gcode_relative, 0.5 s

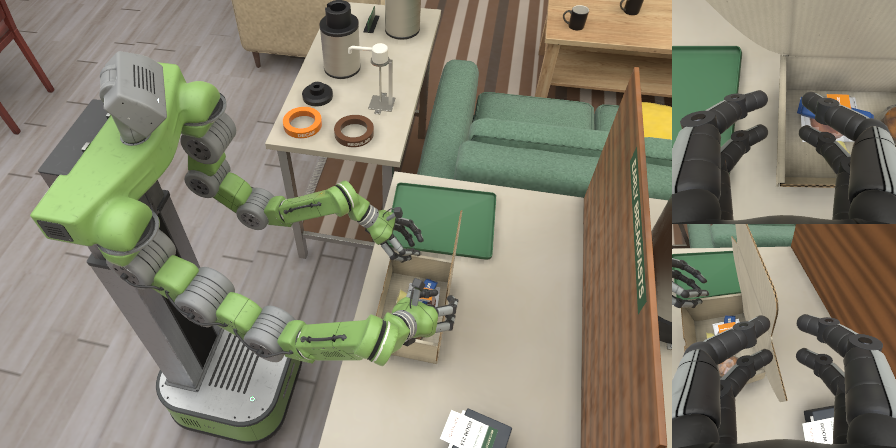R 743 -131 343, 39 74 -55, 92 -33 22, 23, tips 18 -20 146, 18 20 146, -18 20 146, -18 -20 146. L 639 158 138, 77 0 -64, 0 -100 0, 30, tips 19 23 146, 18 -23 146, -18 -24 146, -18 23 146. Base. Camera 771 -825 1477, -21 59 -78, 97 25 -7

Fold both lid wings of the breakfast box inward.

T1 G91 G1 X4.5 Y8.2 Z3.8 A0.1 B0.1 C0.7 S23.9
T2 G91 G1 X-0.7 Y0.4 Z-0.1 A0.0 B0.0 C0.0 S31.5
T2 M100 (thumb) 0.0 2.7 1.7
T2 M100 (index) 0.0 -3.4 1.7
T2 M100 (middle) 0.0 -0.9 1.6
T2 M100 (ring) 0.0 2.8 1.6
